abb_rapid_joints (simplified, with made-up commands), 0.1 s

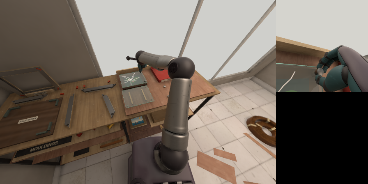R joints 8 47 34 68 -55 46 53, 731 91 69, -1 0 -100, 98 -21 -1, 11, tips 15 35 123, 23 61 125, 6 60 123, -10 42 56, -22 41 51. Torso joints 592. Base. Camera 19 150 613, 64 -3 -77, -5 -100 0
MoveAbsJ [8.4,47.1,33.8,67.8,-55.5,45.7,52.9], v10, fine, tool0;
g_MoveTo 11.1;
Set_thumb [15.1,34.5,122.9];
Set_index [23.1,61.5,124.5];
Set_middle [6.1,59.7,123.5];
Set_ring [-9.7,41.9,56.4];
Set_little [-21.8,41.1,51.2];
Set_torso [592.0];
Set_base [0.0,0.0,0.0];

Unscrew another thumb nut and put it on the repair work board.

MoveAbsJ [23.4,54.1,53.5,67.3,-47.3,40.7,9.2], v800, fine, tool0;
g_MoveTo 0.0;
Set_thumb [16.2,55.4,115.0];
Set_index [21.3,49.4,120.3];
Set_middle [5.7,50.4,119.3];
Set_ring [-10.7,42.7,55.6];
Set_little [-21.4,41.0,51.2];
Set_base [-0.1,0.1,0.0];
